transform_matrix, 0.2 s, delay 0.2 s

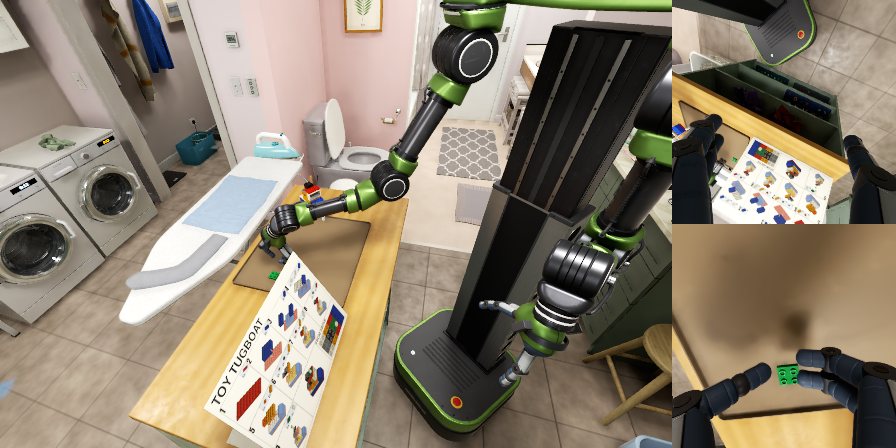R 592 -481 51, 3 -5 -100, -56 83 -5, 23, tips 0 -21 129, 12 20 130, -12 19 130. L 360 211 265, 4 -40 -92, 56 77 -31, 126, tips 0 75 145, 12 -74 147, -12 -74 147. Base. Camera 787 325 880, -37 -66 -65, -84 54 -6
right matrix: -0.829 -0.558 0.029 0.592 -0.559 0.828 -0.045 -0.481 0.002 -0.054 -0.999 0.051; gripper: 0.023; thumb: 0.000 -0.021 0.129; index: 0.012 0.020 0.130; middle: -0.012 0.019 0.130
left matrix: -0.826 0.562 0.039 0.360 0.504 0.768 -0.396 0.211 -0.252 -0.307 -0.918 0.265; gripper: 0.126; thumb: 0.000 0.075 0.145; index: 0.012 -0.074 0.147; middle: -0.012 -0.074 0.147
base: 0.000 0.000 0.000

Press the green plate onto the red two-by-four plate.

right matrix: -0.795 -0.606 0.034 0.625 -0.607 0.793 -0.045 -0.448 0.000 -0.056 -0.998 0.034; index: 0.012 0.019 0.130
left matrix: -0.826 0.562 0.039 0.360 0.504 0.768 -0.396 0.211 -0.252 -0.308 -0.917 0.265
